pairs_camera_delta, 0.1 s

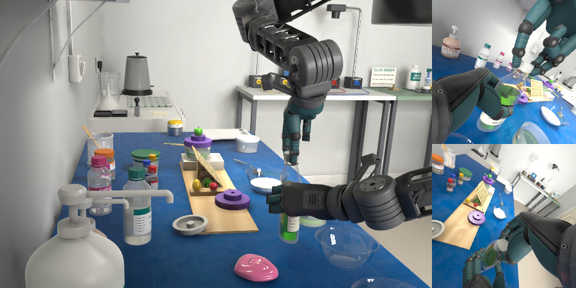R 156 22 918, -3 97 25, 6 -25 97, 23, tips 14 23 124, 23 62 125, 7 61 125, -10 43 55. L 156 116 939, -11 22 97, 99 12 8, 33, tips 18 -23 124, 21 -72 125, 4 -71 125, -12 -69 121. Base. Camera 433, 3 -97 -25

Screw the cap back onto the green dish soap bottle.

R: position x=+0 y=+2 z=+1 grip=-15 thumb thumb_x=+1 thumb_y=+13 thumb_z=-3 index index_x=-1 index_y=-5 index_z=-2 middle middle_x=+0 middle_y=-6 middle_z=-2 ring ring_x=+0 ring_y=+0 ring_z=+0 | L: position x=+0 y=+0 z=+0 rotation rx=+0.0 ry=+0.0 rz=+0.0 grip=-15 thumb thumb_x=+1 thumb_y=-35 thumb_z=-13 index index_x=+0 index_y=+18 index_z=-5 middle middle_x=+1 middle_y=+14 middle_z=-5 ring ring_x=+0 ring_y=+3 ring_z=-1 | base forward=+0 left=+0 turn_left=+0.0
